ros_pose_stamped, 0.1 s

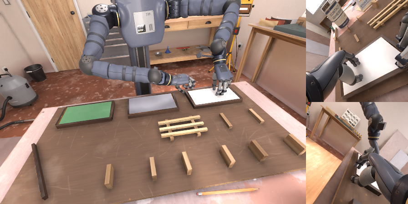R 479 98 41, 6 48 -88, 12 87 48, 32, tips 15 23 125, 24 70 125, 6 70 125, -10 40 66, -21 39 59. L 567 222 45, 0 0 -100, -97 23 0, 32, tips 14 -23 124, 24 -70 125, 7 -70 125, -10 -40 66, -22 -39 59. Base. Camera 1025 -285 482, -74 24 -63, 36 93 -6
right_pose: {position: {x: 0.4787, y: 0.0980, z: 0.0412}, orientation: {x: 0.068, y: 0.966, z: 0.248, w: 0.016}}
right_gripper: {position: 0.0324}
right_thumb: {thumb_x: 0.0148, thumb_y: 0.0226, thumb_z: 0.1248}
right_index: {index_x: 0.0236, index_y: 0.0697, index_z: 0.1251}
right_middle: {middle_x: 0.0059, middle_y: 0.0703, middle_z: 0.1250}
right_ring: {ring_x: -0.0100, ring_y: 0.0399, ring_z: 0.0659}
right_little: {little_x: -0.0214, little_y: 0.0387, little_z: 0.0593}
left_pose: {position: {x: 0.5666, y: 0.2218, z: 0.0454}, orientation: {x: 0.622, y: -0.783, z: 0.002, w: 0.001}}
left_gripper: {position: 0.0321}
left_thumb: {thumb_x: 0.0142, thumb_y: -0.0230, thumb_z: 0.1241}
left_index: {index_x: 0.0238, index_y: -0.0698, index_z: 0.1253}
left_middle: {middle_x: 0.0068, middle_y: -0.0704, middle_z: 0.1249}
left_ring: {ring_x: -0.0099, ring_y: -0.0398, ring_z: 0.0660}
left_little: {little_x: -0.0216, little_y: -0.0394, little_z: 0.0591}
base: {forward: 0.0000, left: 0.0000, turn_left: 0.000}

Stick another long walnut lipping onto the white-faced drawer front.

right_pose: {position: {x: 0.4793, y: 0.1014, z: 0.0404}, orientation: {x: 0.067, y: 0.966, z: 0.248, w: 0.016}}
right_gripper: {position: 0.0305}
right_thumb: {thumb_x: 0.0149, thumb_y: 0.0241, thumb_z: 0.1246}
right_index: {index_x: 0.0234, index_y: 0.0696, index_z: 0.1257}
right_little: {little_x: -0.0212, little_y: 0.0386, little_z: 0.0593}
left_pose: {position: {x: 0.5660, y: 0.2225, z: 0.0407}, orientation: {x: 0.622, y: -0.783, z: 0.002, w: 0.002}}
left_gripper: {position: 0.0315}
left_thumb: {thumb_x: 0.0152, thumb_y: -0.0239, thumb_z: 0.1243}
left_index: {index_x: 0.0239, index_y: -0.0701, index_z: 0.1255}
left_middle: {middle_x: 0.0068, middle_y: -0.0703, middle_z: 0.1249}
left_ring: {ring_x: -0.0099, ring_y: -0.0397, ring_z: 0.0660}
left_little: {little_x: -0.0214, little_y: -0.0394, little_z: 0.0585}
base: {forward: 0.0002, left: 0.0000, turn_left: -0.001}
